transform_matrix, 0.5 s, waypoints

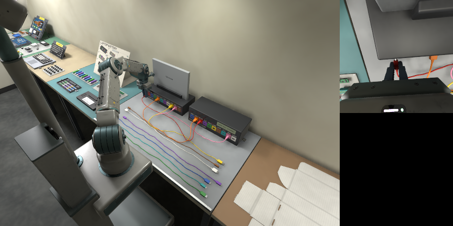R 600 364 51, 0 -1 -100, -1 -100 1, 11. Base. Camera -180 -532 890, 58 49 -66, 64 -77 -1
matrix: 1.000 -0.014 0.001 0.600 -0.014 -1.000 -0.008 0.364 0.001 0.008 -1.000 0.051; gripper: 0.011
base: 0.000 0.000 0.000

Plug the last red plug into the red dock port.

matrix: 1.000 -0.029 0.010 0.606 -0.029 -1.000 0.000 0.365 0.010 0.000 -1.000 0.051; gripper: 0.000
